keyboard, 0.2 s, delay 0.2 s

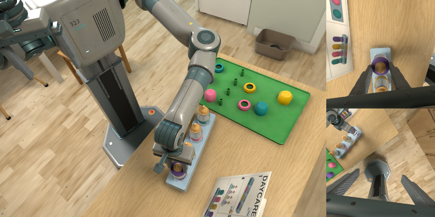R -380 453 475, 1 100 0, -99 1 -17, 128. L -70 863 321, 0 100 0, -94 0 34, 50. Base. Camera 998, -12 82 56, 99 14 0

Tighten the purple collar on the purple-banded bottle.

L> e24 x10
